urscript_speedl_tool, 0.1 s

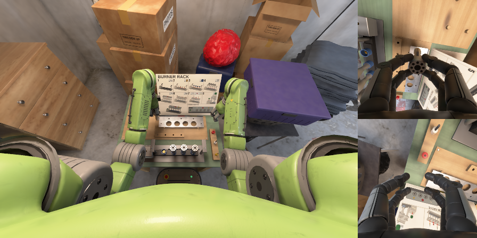R 247 644 358, 0 100 0, -94 0 -35, 30, tips 18 -23 147, 18 23 146, -18 23 146, -18 -23 147. L -144 610 376, -1 100 2, -14 -2 99, 15, tips 19 16 146, 18 -16 145, -18 -15 146, -18 16 146. Base. Head 0 62. Camera 793, 0 88 47, 100 0 0

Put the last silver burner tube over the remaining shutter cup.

speedl(in_tool([0.000, 0.000, 0.000, 0.00, 0.00, 0.00]), a=5) # right
rq_move(194) # right
set_thumb([0.000, 0.000, 0.000]) # right
set_index([0.000, 0.000, 0.000]) # right
set_middle([0.000, 0.000, 0.000]) # right
set_ring([0.000, 0.000, 0.000]) # right
speedl(in_tool([-0.045, -0.233, -0.014, 0.02, -0.03, 0.14]), a=5) # left
rq_move(254) # left
set_thumb([0.000, 0.000, 0.000]) # left
set_index([0.000, 0.000, 0.000]) # left
set_middle([0.000, 0.000, 0.000]) # left
set_ring([0.000, 0.000, 0.000]) # left
set_base([0.000, 0.000, 0.00])
set_head([0.00, 0.00])
